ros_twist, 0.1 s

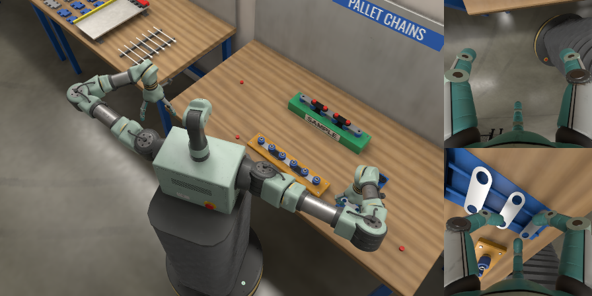R 215 -559 875, 0 0 -100, -93 36 0, 52, tips 0 -34 135, 29 17 135, -29 17 135. L 331 360 1009, 0 0 -100, 0 -100 0, 142, tips 0 82 147, 71 -41 147, -71 -41 147. Base. Camera -574 -346 2294, 51 23 -83, 35 -94 -4

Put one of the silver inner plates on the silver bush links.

right_twist: {linear: {x: 0.000, y: 0.000, z: 0.000}, angular: {x: 0.00, y: 0.00, z: 0.00}}
right_gripper: {position: 0.048}
right_thumb: {thumb_x: 0.000, thumb_y: -0.029, thumb_z: 0.030}
right_index: {index_x: -0.063, index_y: -0.043, index_z: 0.029}
right_middle: {middle_x: 0.068, middle_y: -0.044, middle_z: 0.029}
left_twist: {linear: {x: 0.000, y: 0.000, z: 0.000}, angular: {x: 0.00, y: 0.00, z: 0.00}}
left_gripper: {position: 0.142}
left_thumb: {thumb_x: 0.000, thumb_y: 0.000, thumb_z: 0.000}
left_index: {index_x: 0.000, index_y: 0.000, index_z: 0.000}
left_middle: {middle_x: 0.000, middle_y: 0.000, middle_z: 0.000}
cmd_vel: {linear: {x: 0.000, y: 0.000}, angular: {z: 0.00}}
